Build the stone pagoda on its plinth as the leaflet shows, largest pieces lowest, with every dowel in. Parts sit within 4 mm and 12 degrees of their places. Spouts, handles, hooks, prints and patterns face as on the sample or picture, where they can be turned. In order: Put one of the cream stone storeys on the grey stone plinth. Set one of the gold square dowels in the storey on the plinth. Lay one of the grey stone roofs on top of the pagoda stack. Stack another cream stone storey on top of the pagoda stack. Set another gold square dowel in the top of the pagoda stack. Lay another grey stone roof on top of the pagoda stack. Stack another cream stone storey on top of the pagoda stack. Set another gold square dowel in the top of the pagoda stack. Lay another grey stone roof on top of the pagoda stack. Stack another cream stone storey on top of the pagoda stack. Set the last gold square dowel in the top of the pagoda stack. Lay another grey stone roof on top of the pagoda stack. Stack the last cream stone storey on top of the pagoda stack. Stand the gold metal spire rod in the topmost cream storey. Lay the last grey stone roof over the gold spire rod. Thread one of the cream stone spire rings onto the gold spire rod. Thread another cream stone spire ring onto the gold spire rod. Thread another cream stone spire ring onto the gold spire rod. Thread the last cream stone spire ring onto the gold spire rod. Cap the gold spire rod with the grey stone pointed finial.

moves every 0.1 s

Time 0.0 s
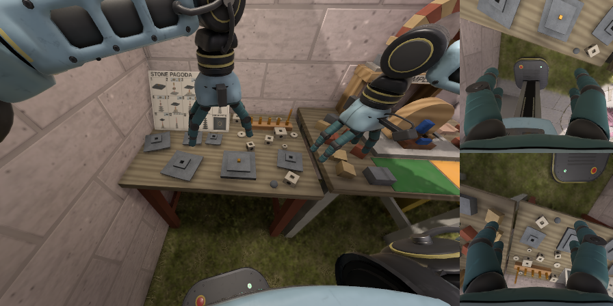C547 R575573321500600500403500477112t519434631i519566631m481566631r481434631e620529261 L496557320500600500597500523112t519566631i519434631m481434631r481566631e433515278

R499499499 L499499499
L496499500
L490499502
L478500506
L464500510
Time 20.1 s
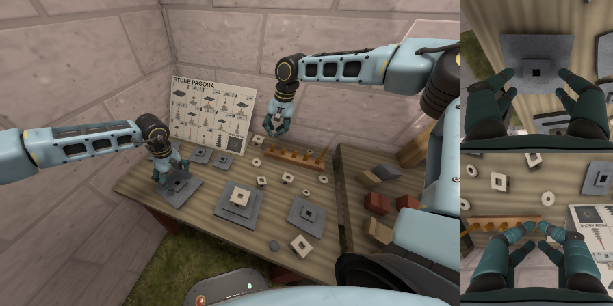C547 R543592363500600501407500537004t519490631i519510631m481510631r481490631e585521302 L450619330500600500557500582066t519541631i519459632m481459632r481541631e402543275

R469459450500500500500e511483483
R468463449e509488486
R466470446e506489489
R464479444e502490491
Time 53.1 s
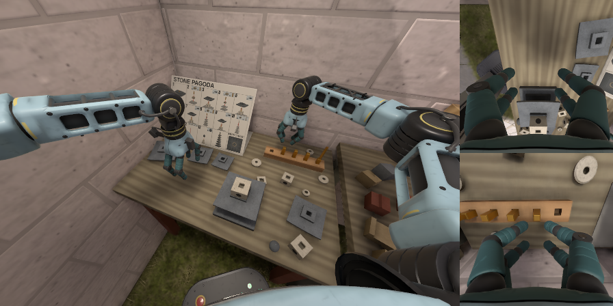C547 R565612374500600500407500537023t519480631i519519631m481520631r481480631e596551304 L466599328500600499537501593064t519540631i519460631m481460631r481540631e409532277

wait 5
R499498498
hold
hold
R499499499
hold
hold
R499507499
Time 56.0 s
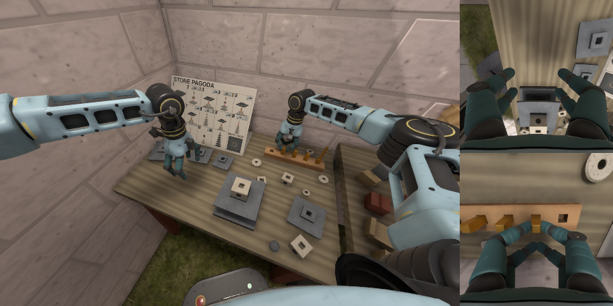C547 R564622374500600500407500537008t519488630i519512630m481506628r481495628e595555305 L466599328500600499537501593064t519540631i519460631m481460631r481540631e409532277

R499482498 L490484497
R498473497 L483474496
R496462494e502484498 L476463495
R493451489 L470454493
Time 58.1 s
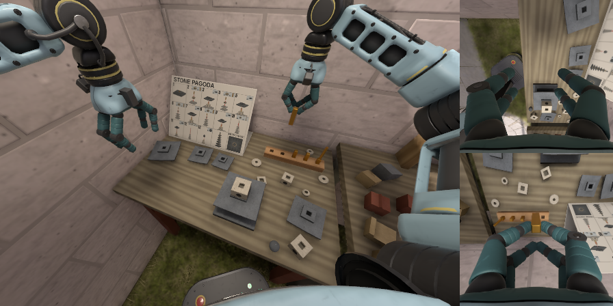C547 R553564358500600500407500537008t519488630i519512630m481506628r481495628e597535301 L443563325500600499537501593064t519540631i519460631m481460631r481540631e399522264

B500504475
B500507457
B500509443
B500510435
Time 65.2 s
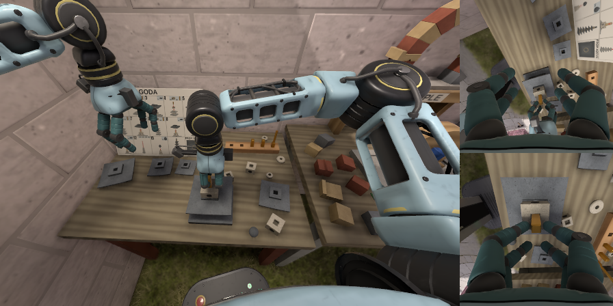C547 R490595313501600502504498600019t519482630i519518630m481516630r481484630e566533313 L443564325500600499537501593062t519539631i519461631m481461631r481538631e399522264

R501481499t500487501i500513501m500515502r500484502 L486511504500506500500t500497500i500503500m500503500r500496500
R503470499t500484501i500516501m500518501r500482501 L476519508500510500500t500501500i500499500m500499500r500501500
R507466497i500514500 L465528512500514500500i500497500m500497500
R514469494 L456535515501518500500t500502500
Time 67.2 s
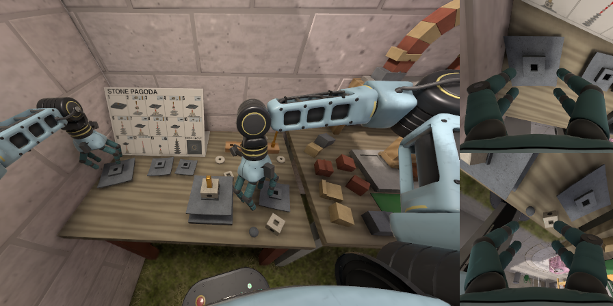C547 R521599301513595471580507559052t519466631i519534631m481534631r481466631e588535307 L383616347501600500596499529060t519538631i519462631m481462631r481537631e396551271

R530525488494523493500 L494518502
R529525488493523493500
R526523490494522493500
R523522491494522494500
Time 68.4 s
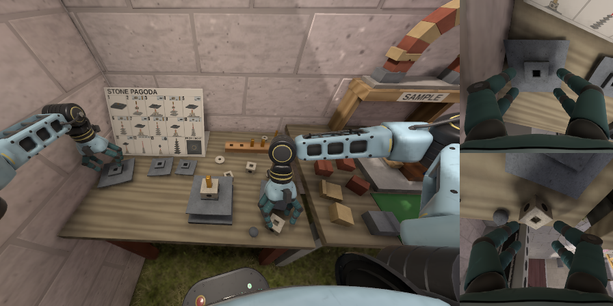C547 R539621293506588453599500513052t519466631i519534631m481534631r481466631e605547298 L381619347500600500596500529060t519538631i519462631m481462631r481537631e397554272

hold
R500501499
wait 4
L501499499
hold
hold
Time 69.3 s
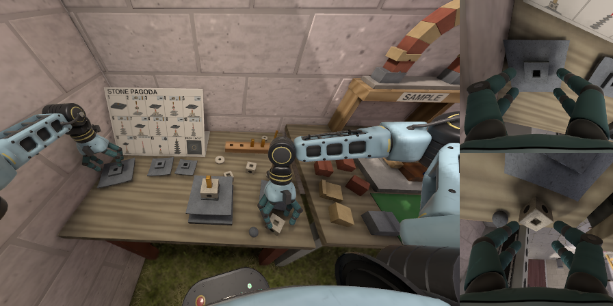C547 R539622293507588453599500514052t519466631i519534631m481534631r481466631e604547298 L382619347500600500596500529060t519538631i519462631m481462631r481537631e397554272

L501507498
L501515498
L501524498
L501527498
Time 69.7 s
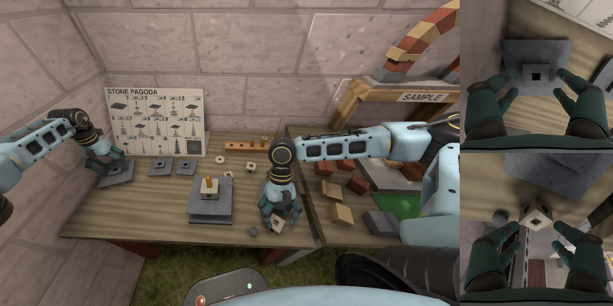C547 R539622293507588453599500514052t519466631i519534631m481534631r481466631e604547298 L382624347500600500596500529060t519538631i519462631m481462631r481537631e398556273

L501522498
L501514498t500495500i500505500m500505500r500495500
L501507499
Lt500495500i500505500m500505500r500495500
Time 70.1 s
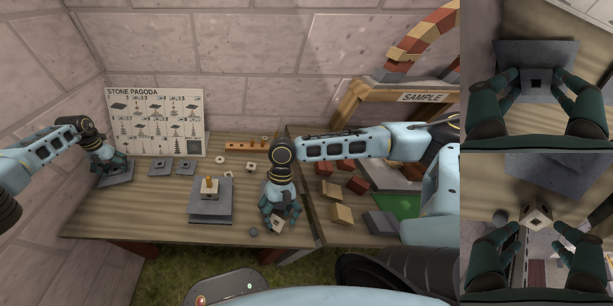C547 R539622293507588453599500514052t519466631i519534631m481534631r481466631e604547298 L382629347500600500596500530053t519534631i519465631m481465631r481534631e399559273

Lt500495500i500505500m500505500r500495500
Lt500495500i500505500m500505500r500495500
Lt500495500i500505500m500505500r500495500
Lt500499500i500501500m500501500r500499500
Lt500492498i500514497m500514497r500487497
Lt500483495i500528492m500528492r500474492
Lt500477493i500536487m500536487r500465487
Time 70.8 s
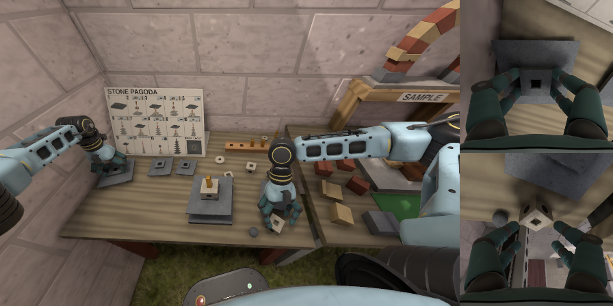C547 R539622293507588453599500514052t519466631i519534631m481534631r481466631e604547298 L382629347500600500596500529044t519529630i519469631m481469631r481529631e399559274

hold
Lr500467487
hold
L500497499
L500491498
L504482497
L512471495
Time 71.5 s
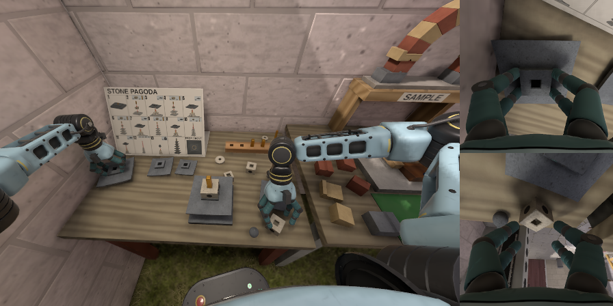C547 R539622293507588453599500514052t519466631i519534631m481534631r481466631e605547297 L383627347500600500596500529043t519529630i519469631m481469631r481529631e399558272

L524461491500501500500
L535453487500503500500e484471485
L544450484500504500500
L550450482500506500500
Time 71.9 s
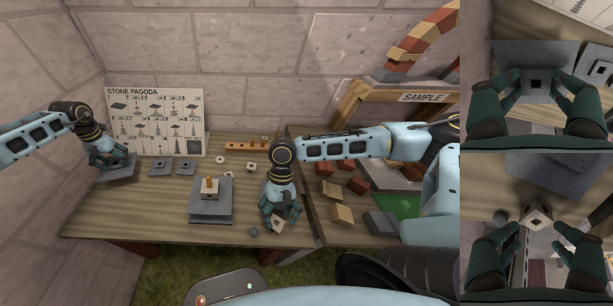C547 R539621293507588453599500514052t519466631i519534631m481534631r481466631e605547298 L393614343500600500596500527043t519529630i519469631m481469631r481529631e393549267

L553451481500506500500
L554452481500506499500
L555452481500505499500
L555453481500505499500
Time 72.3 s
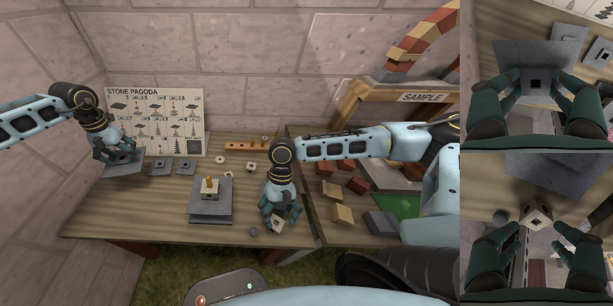C547 R539621293507588453599500514052t519466631i519534631m481534631r481466631e605547298 L410599337500600501598500520043t519529630i519469631m481469631r481529631e390542263

L556453481500505500500
L557455481500506500500
L559457480500506500500e513478507
L561461480499506500500e515479508
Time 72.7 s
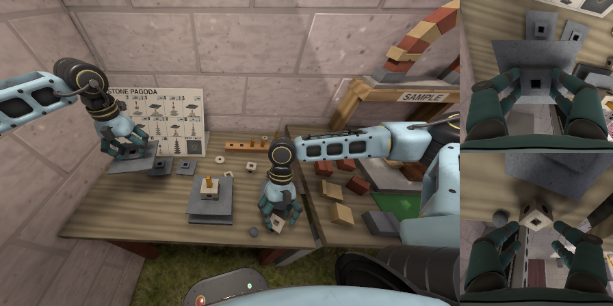C547 R539621293507588453599500514052t519466631i519534631m481534631r481466631e604547298 L428586332499600501599500514043t519529630i519469631m481469631r481529631e392536263

L563466479500506499500e518480511
L565472478500506499500e520482513
L567478477500506499500
L568483477500506500500
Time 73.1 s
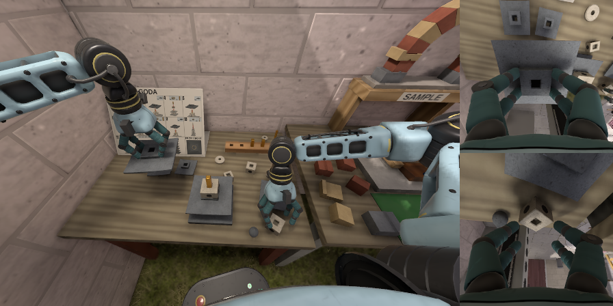C547 R539621293507588453599500514052t519466631i519534631m481534631r481466631e604547298 L449577325500600501600500508043t519529630i519469631m481469631r481529631e397530266

L569490477500506500500
L570495476500507499500
L566499477500508499500
L560501479500508499500
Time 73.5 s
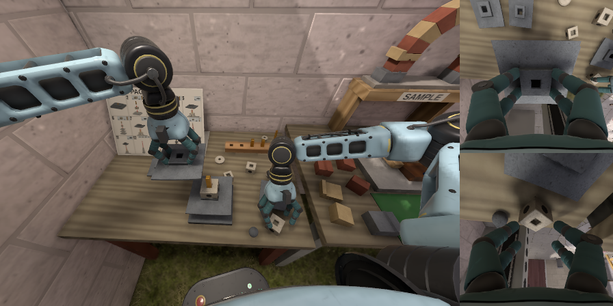C547 R539621293507588453599500514052t519466631i519534631m481534631r481466631e604547298 L470577318499600501600501500043t519529630i519469631m481469631r481529631e406526273

L552504481500506499500e531495516
L546508484e529497514
L535511487e523499511
L522513491e514503508
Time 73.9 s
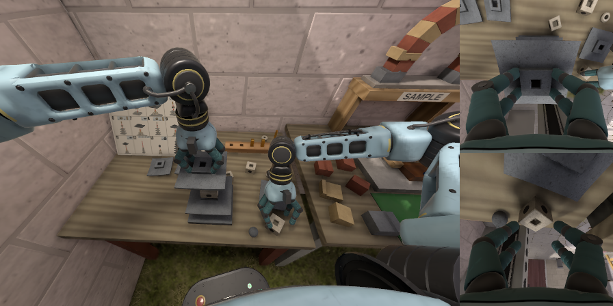C547 R539621293507588453599500514052t519466631i519534631m481534631r481466631e604547298 L484580313500600501600500496043t519529630i519469631m481469631r481529631e416525278

L510511495e506504505
Le502503503
hold
hold
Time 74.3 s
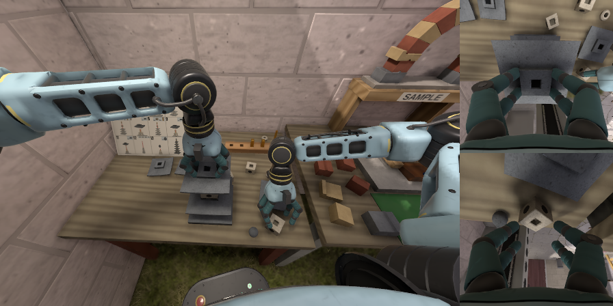C547 R539622293507588453599500514052t519466631i519534631m481534631r481466631e604547298 L486583313500600501600500496043t519529630i519469631m481469631r481529631e417526279

hold
hold
hold
L498498499
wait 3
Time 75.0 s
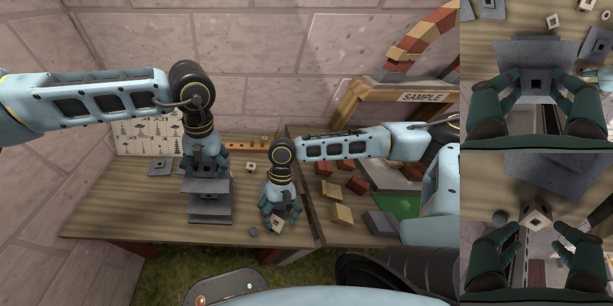C547 R539622293507588453599500514052t519466631i519534631m481534631r481466631e604547298 L486583313500600501600500496043t519529630i519469631m481469631r481529631e417526279

hold
L498499498500501501500
L498502499499501501500
L498505499
L499508499
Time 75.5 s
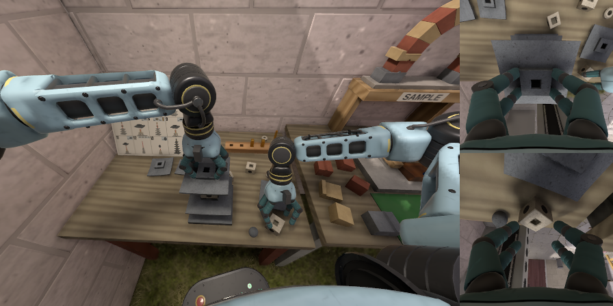C547 R539622293507588453599500514052t519466631i519534631m481534631r481466631e604547298 L486585313499600500600501495043t519529630i519469631m481469631r481529631e417527279

L499514499
L499519498
L498524498
L499525498
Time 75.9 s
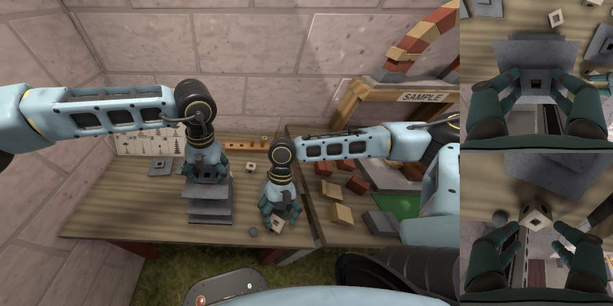C547 R539622293507588453599500514052t519466631i519534631m481534631r481466631e604547298 L485592313499600500600501495043t519529630i519469631m481469631r481529631e417530280

L499519498
L499512498
L499505498
hold
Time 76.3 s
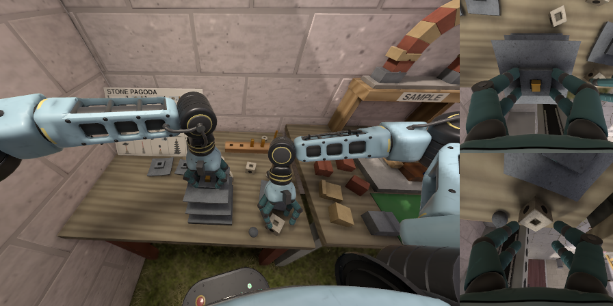C547 R539622293507588453599500514052t519466631i519534631m481534631r481466631e604547298 L485597313499600500600501495043t519529630i519469631m481469631r481529631e416532281

hold
L499501499t500484496i500527492m500527492r500474492
Lt500494499i500510498m500509498r500491498
Lt500501500i500499500m500499500r500501500
Lt500503500i500497500m500497500r500503500
Lt500505500i500495500m500495500r500505500
Lt500507500i500494500m500494500r500507500
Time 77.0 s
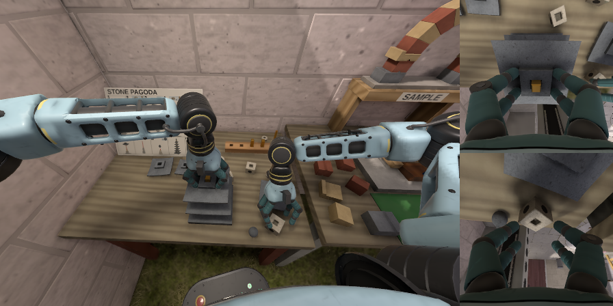C547 R539622294507588453599500514052t519466631i519534631m481534631r481466631e604547298 L485597313499600500600501495052t519533631i519465631m481465631r481532631e416532281

Li500496500m500496500r500507500
Lt500503500i500499500m500499500r500507500
R500500499 L500498499r500504500
R499507499 L500493499r500500501
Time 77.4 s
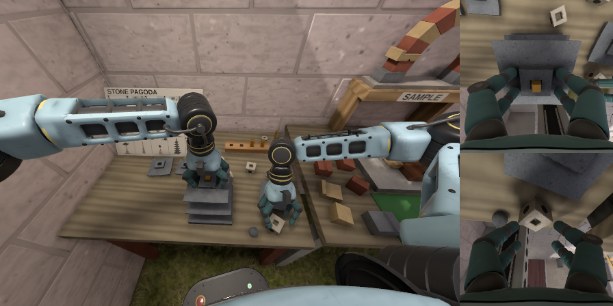C547 R539622294507588453599500514052t519466631i519534631m481534631r481466631e604547298 L485597313499600500600501495058t519537631i519463631m481463631r481539631e416532281

R499515499 L500486499
R499524499 L499475499
R499527499t500505500i500495500m500495500r500505500 L496467501r500499500
R499523499 L487466507
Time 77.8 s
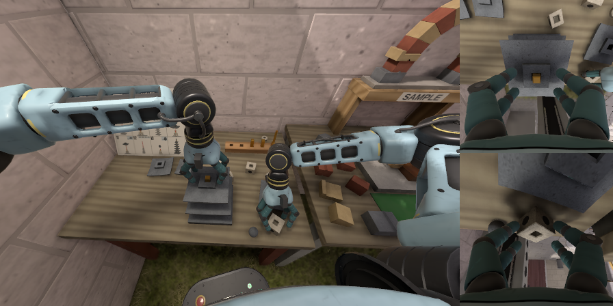C547 R539629293507588453599500514048t519468631i519532631m481532631r481468631e602549300 L485589313499600500600501495058t519537631i519463631m481463631r481538631e416530280

R500515499t500505500i500495500r500505500 L479471513t500494500i500506500m500506500r500494499
R499508500t500505500i500495500m500495500r500505500 L472482517500503500500t500498501i500503500m500503500r500497500
Rt500505500i500495500m500495500r500505500 L470493519500506500500t500491499i500513498m500513498r500487498e487501493
Rt500506500i500495500m500495500r500505500 L465504522500512500500t500495500i500505500m500505500r500495500
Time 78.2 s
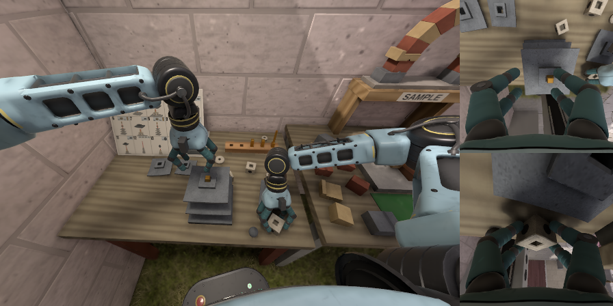C547 R539632294507588453599500514037t519474631i519527631m481527631r481473631e601551301 L477583319500600500600500491045t519531631i519470630m481470630r481530631e413528278

R500499499t500500499i500495500m500495500r500505500 L460512526500517500500t500495500i500505500m500505500r500495500
Rt500502500i500498500m500498500r500502500 L454520531500520500500t500500501
Rt500509498i500488497m500488497r500513497 L449525534500520500500t500492499i500513498m500513498r500487498
Rt500516495i500478492m500478493r500523492 L446528536501519500500t500497500i500502500m500502500r500498500
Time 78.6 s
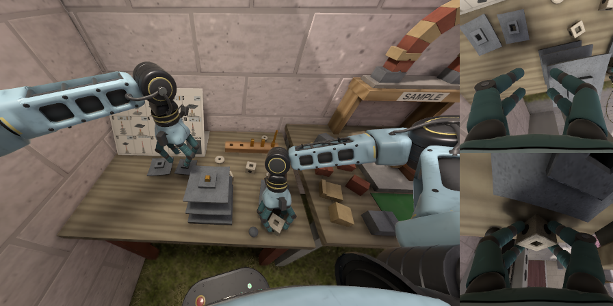C547 R539632294507588453599500514031t519477631i519524631m481525631r481475631e602551300 L462589329500600499596500470033t519526631i519477630m481477630r481524630e407533276

Rr500522492 L445530536501518500500t500493498i500509498m500509498r500491498
Rt500512496i500481493m500479493 L445531536501518501500t500502501i500496501m500496501r500504501
R500499499i500481493 L446531535501518501500i500496501m500496501
R500494499i500480493m500478492r500521493 L449529533501520501500t500503501
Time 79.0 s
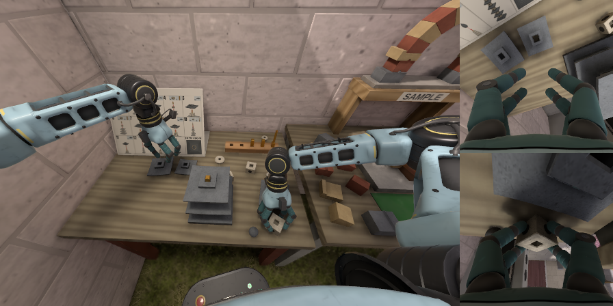C547 R539632294507588454599500514028t519479630i519523631m481524631r481477631e602551300 L445599341500600499588499452034t519526631i519476631m481476631r481525631e404540276

R499487500r500521492 L454528530501521500500
R494475501t499512496i500479492m500478492r500522492 L461526526501517500500
R488465504i500479492m500478492e495486503 L467525522501512501500
R482460506500498500500t499513496i500477491m500476491r500524491e488482508 L470528520
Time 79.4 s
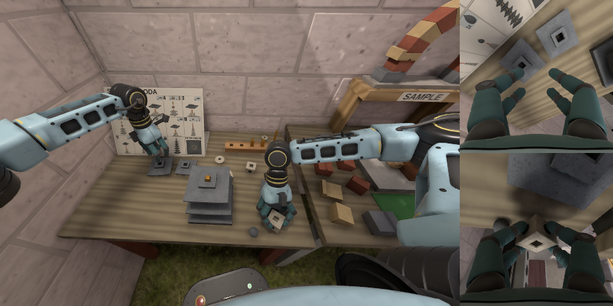C547 R537624294507588454599500514027t519479630i519522630m481524630r481477631e602548300 L432608350500600499577499437036t519526631i519474631m481474631r481526631e405546278

R477458507500495500500t499515495i500474489m500473489r500527489e482481512 L472533518501503501500
R472455509500491500500r500528488e474479516 L480531513
R467451511500487500500i500474489 L489526507
R463446512500485500500 L496516502
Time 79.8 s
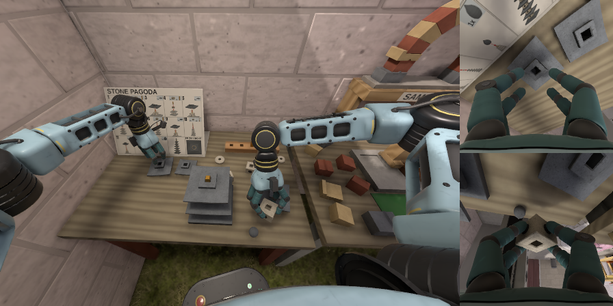C547 R528609298511589455597500524027t519479630i519522630m481523630r481477631e595542304 L426618354500600499576499435036t519526631i519474631m481474631r481526631e408552280

R461444512499485500500 L499508500
R459444512499485500500
R457446513499485500500
R454449515500484501500
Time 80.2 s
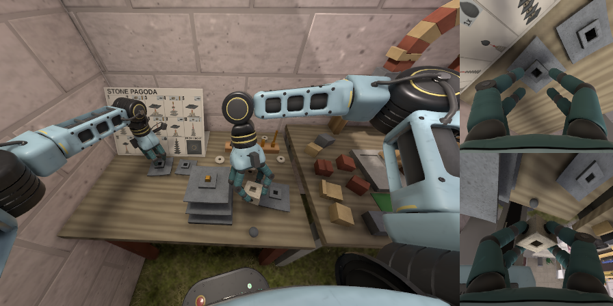C547 R515592303519588457592500540027t519479630i519522630m481523630r481477631e581534310 L426619354500600500576500435036t519526631i519474631m481474631r481526631e408553280

R450454516500484501500e440480508
R446464518500483501500
R444474518500483500500
R449487516500482500500
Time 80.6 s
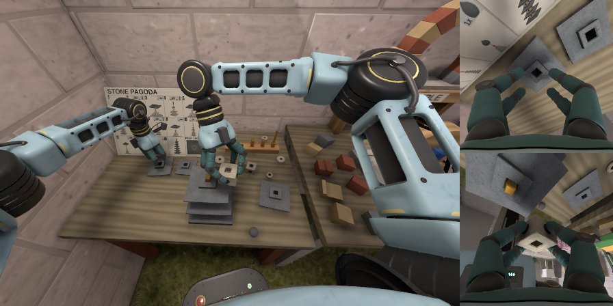C547 R498580309527588461582500557027t519479630i519522630m481523630r481477631e560529312 L426619354500600500576500435036t519526631i519474631m481474631r481526631e408553280

R458497513501483500500
R467506510501488500500
R475511509501493501500
R484515506
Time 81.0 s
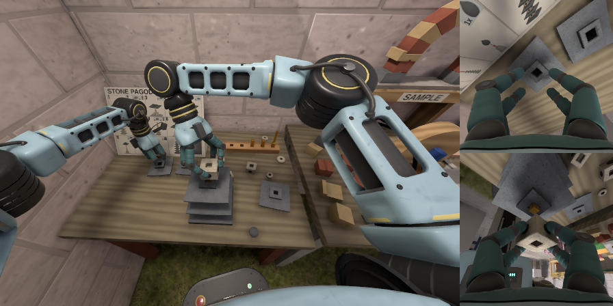C547 R487581312532588465574500567027t519479630i519522630m481523630r481477631e544531311 L426619354500600500576500435036t519526631i519474631m481474631r481526631e409553280

R493517504
R498513501
Ri501474489m501473488r501528488
R501502499
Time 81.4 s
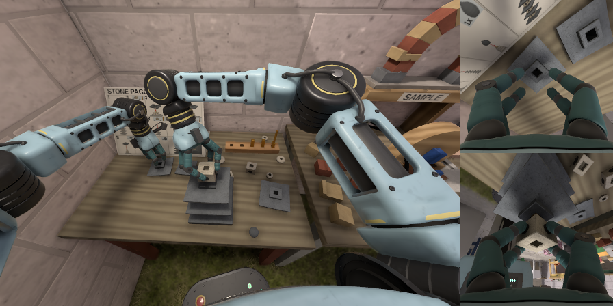C547 R485585313532588465574500567027t519479630i519522630m481523630r481477631e542533311 L426619354500600500576500435036t519526631i519474631m481474631r481526631e408553280

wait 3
L501499499
L502499499
hold
L502499499
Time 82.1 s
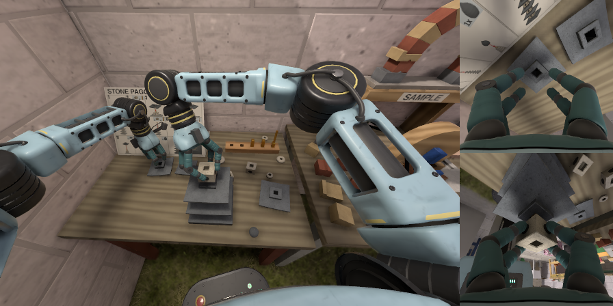C547 R485586313531588465574500567027t519479630i519522630m481523630r481477631e542533312 L426619354500600500576500435036t519526631i519474631m481474631r481526631e409553280

hold
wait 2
R501501499502500501500
R501502499503500503500
R502503499505500505500
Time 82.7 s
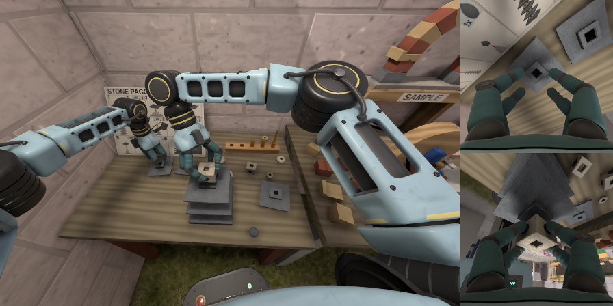C547 R485586313530590467574500567027t519479630i519522630m481523630r481477631e543533312 L426619354500600500576500435036t519526631i519474631m481474631r481526631e409553280

R502503498505499506500
R502505499
R501508499502500502500
R500510499i501474488m501473488r501528487e499502500
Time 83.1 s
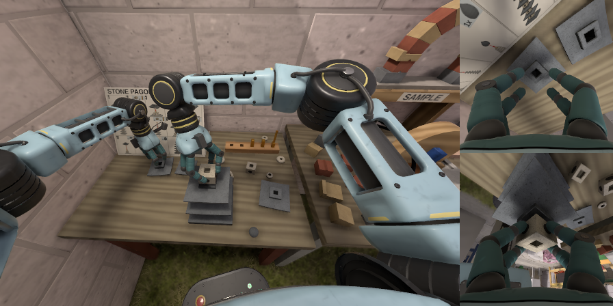C547 R486588313526592471573500568027t519479630i519522630m481523630r481477631e546533312 L426619354500600500576500435036t519526631i519474631m481474631r481526631e409553280

R500511499i501474488m501473488r501528487
Ri501474488m501473488r501528487
R501504499i501474489m501473488r501528488
R501501499i501474489m501473488r501527488
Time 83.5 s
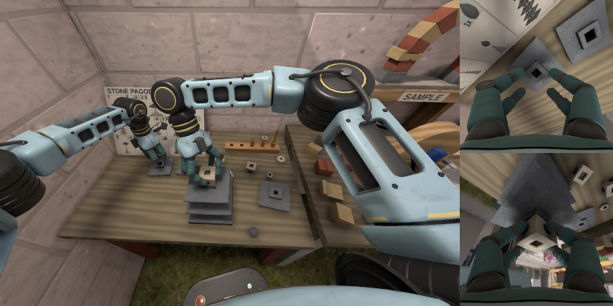C547 R485591313526592471574500568027t519479630i519522630m481523630r481477631e546533312 L426619354500600500576500435036t519526631i519474631m481474631r481526631e409552280

Ri501474489m501473488r501527488
Ri501474489m501473488r501527488
Ri501474489m501473488r501528488
Rt499507498i501486495m501486495r501515495 L501499499
Rt500499500i500501500m500501500r500500499
Rt500498500i500502500m500502500r500498500
Rt500496500i500504500m500504500r500496500
Rt500491500i500508500m500508500r500492500
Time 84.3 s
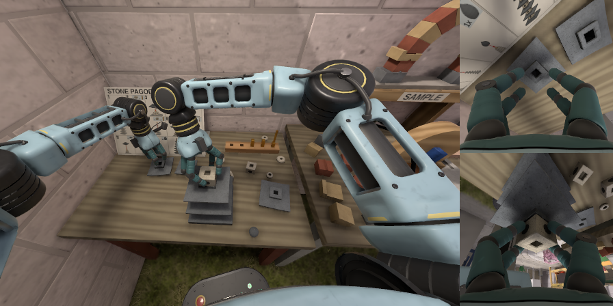C547 R485591313526592471574500568034t519475630i519525630m481527630r481473631e546533312 L426619354500600500576500435036t519526631i519474631m481474631r481526631e409552280

Rt499490500i500510500m500509500r500492500
Rt499493501i500507501m500506501
Rm500502501r500498501
R501496499i500501500
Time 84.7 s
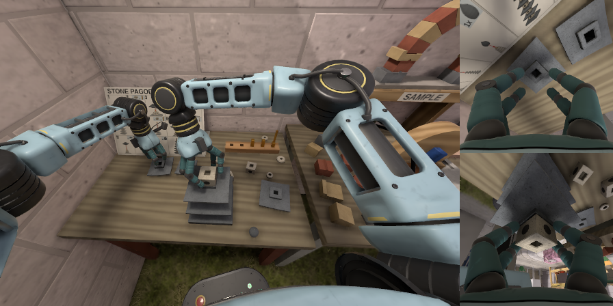C547 R485591313526592471574500568050t518467631i519533631m481533631r481467631e546533312 L426619354500600500576500435036t519526631i519474631m481474631r481526631e409552280

R501490499m500499500
R501481499
R501471499
R504465503
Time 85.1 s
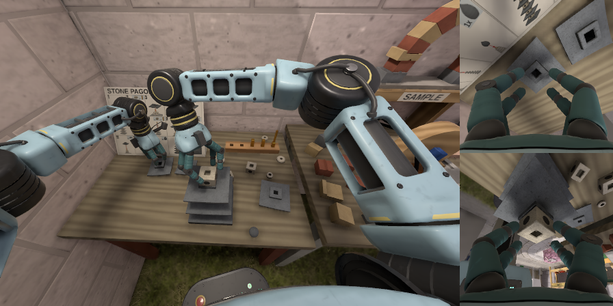C547 R485584313526592471574500568050t518467631i519533631m481533631r481467632e546531312 L426619354500600500576500435036t519526631i519474631m481474631r481526631e409552280

R509463510
R515470517500498501500t500512500i500488500m500488500r500512499
R519481521501496502500e511489498
R523495526502492503500t500511500i500489500m500489500r500511500e516490498
